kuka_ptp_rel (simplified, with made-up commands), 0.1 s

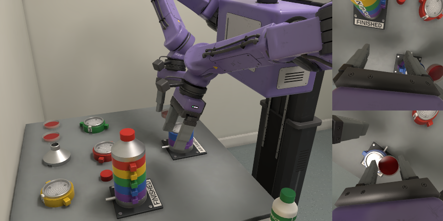R joints 125 14 59 123 79 52 45, 377 38 925, 23 23 -95, 72 -70 0, 54. L joints 127 55 46 138 53 74 61, 411 179 917, 34 -1 -94, -3 -100 0, 88. Torso joints 730. Base. Camera 654 843 1331, -28 -86 -43, -95 31 0

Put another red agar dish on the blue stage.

R: PTP_REL {A1 -0.56, A2 -1.47, A3 0.39, A4 -0.47, A5 -0.52, A6 0.04, A7 0.95}
R: GRIP(52.0)
L: PTP_REL {A1 -0.07, A2 0.94, A3 -0.57, A4 -1.02, A5 0.85, A6 -1.02, A7 -2.64}
